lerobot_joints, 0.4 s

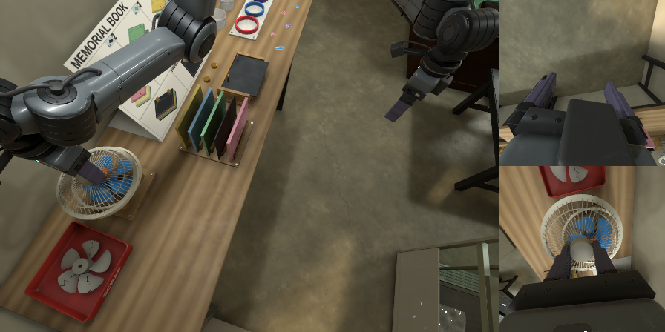R joints -14 12 83 97 44 -113 127, -25 -681 1023, 0 0 -100, -95 -33 0, 42. L joints 8 -7 -37 93 -2 -103 40, 390 -35 978, 0 0 -100, 0 -100 0, 94. Torso joints 622. Base. Camera 350 -611 1490, -26 32 -91, 76 65 1
{"right_j1.pos": -14.4, "right_j2.pos": 11.9, "right_j3.pos": 82.5, "right_j4.pos": 97.4, "right_j5.pos": 44.4, "right_j6.pos": -113.3, "right_j7.pos": 126.7, "right_grip.pos": 44, "left_j1.pos": 7.7, "left_j2.pos": -6.6, "left_j3.pos": -37.4, "left_j4.pos": 92.8, "left_j5.pos": -2.3, "left_j6.pos": -103.0, "left_j7.pos": 40.2, "left_grip.pos": 100, "t1.pos": 621.8, "forward.pos": 0.0, "left.pos": 0.0, "turn_left.pos": 0.0}

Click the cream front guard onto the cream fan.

{"right_j1.pos": -12.3, "right_j2.pos": 9.0, "right_j3.pos": 87.1, "right_j4.pos": 95.0, "right_j5.pos": 44.5, "right_j6.pos": -108.3, "right_j7.pos": 121.0, "right_grip.pos": 34, "left_j1.pos": 7.7, "left_j2.pos": -6.6, "left_j3.pos": -37.5, "left_j4.pos": 92.8, "left_j5.pos": -2.3, "left_j6.pos": -102.9, "left_j7.pos": 40.2, "left_grip.pos": 100, "t1.pos": 621.8, "forward.pos": -0.1, "left.pos": 0.0, "turn_left.pos": 0.0}
